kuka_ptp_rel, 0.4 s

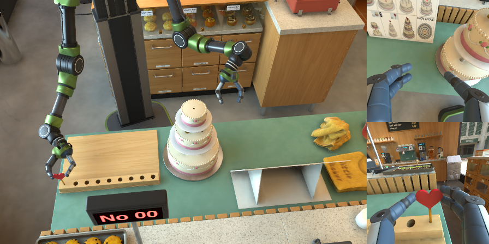R joints 40 15 48 99 -65 -25, 641 -481 915, 96 -27 -8, -27 -96 0, 46, tips 0 -32 145, 12 32 147, -12 32 147. L joints 31 13 95 58 -106 46, 602 351 1017, 64 -17 -75, -26 -97 0, 64, tips 0 41 146, 12 -40 147, -12 -40 147. Torso joints 732. Base. Camera 1521 -235 2169, -59 22 -78, 36 93 -1

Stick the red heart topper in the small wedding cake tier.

R: PTP_REL {A1 -7.15, A2 -9.89, A3 23.82, A4 -5.45, A5 8.10, A6 15.22}
R: GRIP(30.6)
R: SET_index({index_x 0.0, index_y -2.3, index_z -1.3})
R: SET_middle({middle_x 0.0, middle_y -2.2, middle_z -0.3})
L: PTP_REL {A1 -0.05, A2 0.05, A3 -0.08, A4 -0.03, A5 0.04, A6 0.01}
